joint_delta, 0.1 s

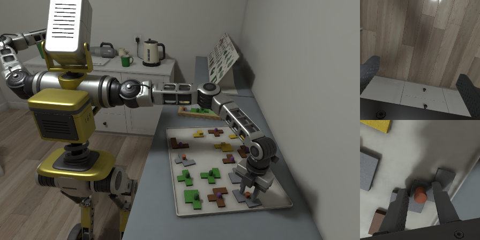R joints 125 83 69 66 81 79 -109, -175 -683 27, 0 0 -100, -65 -76 0, 34. L joints 116 48 -102 90 -73 97 -138, 469 254 195, 0 0 -100, 0 100 0, 110. Torso joints 367. Base. Camera -693 -462 644, 84 5 -54, 9 -99 4

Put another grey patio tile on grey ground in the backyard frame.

R501500501500499498500466 B500500500
